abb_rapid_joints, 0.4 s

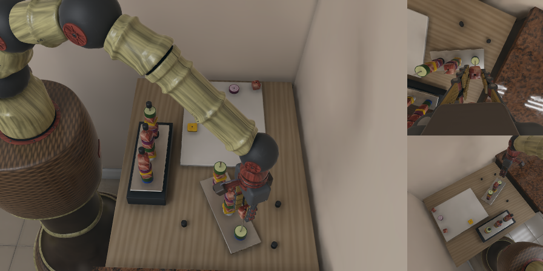R joints 31 32 25 72 0 50 -44, 620 -345 186, 0 0 -100, 23 -97 0, 29. Torso joints 352. Base. Camera 439 -770 1138, 9 58 -81, 99 -13 1
MoveAbsJ [30.5,32.4,25.1,71.8,0.3,50.4,-44.0], vmax, fine, tool0;
g_MoveTo 29.3;
Set_torso [351.9];
Set_base [0.0,0.0,0.0];

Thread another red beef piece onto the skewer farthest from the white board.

MoveAbsJ [30.5,37.1,27.5,70.5,0.3,44.4,-44.1], vmax, fine, tool0;
g_MoveTo 26.7;
Set_base [0.1,0.0,0.0];
